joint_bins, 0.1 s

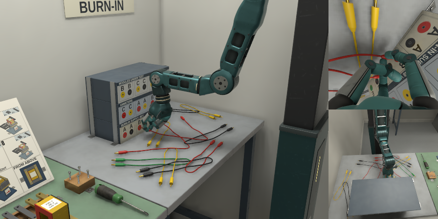R joints -8 10 84 2 -104 9, 486 52 887, 50 0 -87, 87 0 50, 19, tips 0 30 107, 11 6 150, -10 6 150. Torso joints 836. Base. Camera -317 1080 1441, 54 -77 -34, -82 -58 -1

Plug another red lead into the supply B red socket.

128 130 126 128 127 128 33 128 128 128 128 128 128 128 128 128 128 128 128 128
